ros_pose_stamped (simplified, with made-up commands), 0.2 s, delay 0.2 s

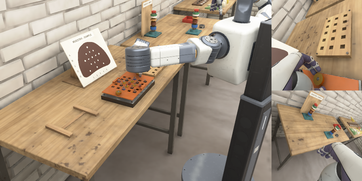R 398 -341 327, 0 0 -100, 88 -48 0, 96, tips 15 -12 123, 21 106 124, 4 106 125, -13 107 122, -28 104 102. L 463 264 63, -1 0 -100, -88 48 1, 36, tips 15 -21 124, 24 -72 125, 6 -72 126, -10 -40 66, -22 -39 60. Base. Camera -548 1207 726, 64 -59 -49, -67 -74 0
right_pose: {position: {x: 0.3978, y: -0.3405, z: 0.3275}, orientation: {x: 0.859, y: 0.512, z: 0.001, w: 0.001}}
right_gripper: {position: 0.0960}
right_thumb: {thumb_x: 0.0150, thumb_y: -0.0120, thumb_z: 0.1231}
right_index: {index_x: 0.0211, index_y: 0.1056, index_z: 0.1242}
right_middle: {middle_x: 0.0040, middle_y: 0.1063, middle_z: 0.1253}
right_ring: {ring_x: -0.0125, ring_y: 0.1067, ring_z: 0.1216}
right_little: {little_x: -0.0281, little_y: 0.1044, little_z: 0.1022}
left_pose: {position: {x: 0.4634, y: 0.2637, z: 0.0626}, orientation: {x: 0.508, y: -0.861, z: -0.002, w: 0.003}}
left_gripper: {position: 0.0364}
left_thumb: {thumb_x: 0.0154, thumb_y: -0.0207, thumb_z: 0.1244}
left_index: {index_x: 0.0237, index_y: -0.0721, index_z: 0.1251}
left_middle: {middle_x: 0.0058, middle_y: -0.0721, middle_z: 0.1255}
left_ring: {ring_x: -0.0104, ring_y: -0.0400, ring_z: 0.0658}
left_little: {little_x: -0.0217, little_y: -0.0390, little_z: 0.0597}
base: {forward: 0.0000, left: 0.0000, turn_left: 0.000}

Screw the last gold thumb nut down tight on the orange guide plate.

right_pose: {position: {x: 0.3976, y: -0.3404, z: 0.3275}, orientation: {x: 0.859, y: 0.512, z: 0.001, w: 0.001}}
left_pose: {position: {x: 0.4653, y: 0.2639, z: 0.0630}, orientation: {x: 0.796, y: -0.606, z: -0.002, w: 0.003}}
left_gripper: {position: 0.0368}
left_thumb: {thumb_x: 0.0157, thumb_y: -0.0210, thumb_z: 0.1244}
left_index: {index_x: 0.0237, index_y: -0.0724, index_z: 0.1251}
left_middle: {middle_x: 0.0058, middle_y: -0.0722, middle_z: 0.1255}
left_little: {little_x: -0.0214, little_y: -0.0391, little_z: 0.0598}
base: {forward: 0.0001, left: 0.0000, turn_left: 0.000}
